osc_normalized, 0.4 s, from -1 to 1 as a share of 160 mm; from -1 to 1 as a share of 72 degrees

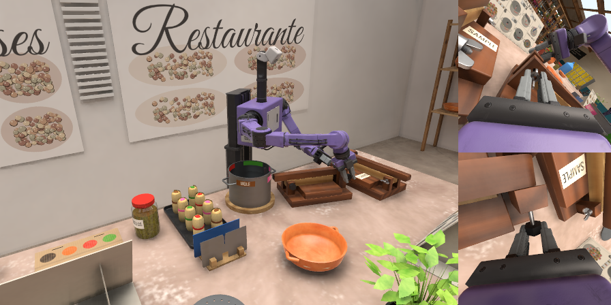R 651 -359 112, 28 24 -93, 69 62 37, 27. L 535 -227 114, 65 -76 0, -62 -53 58, 18. Base. Camera 813 -1722 752, -47 80 -37, 87 49 -3

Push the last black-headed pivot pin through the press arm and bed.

[-0.072, 0.084, 0.000, 0.000, 0.000, 0.000, 1.00, 0.000, 0.000, 0.000, 0.000, 0.000, 0.000, 1.00, 0.000, 0.000, 0.000]
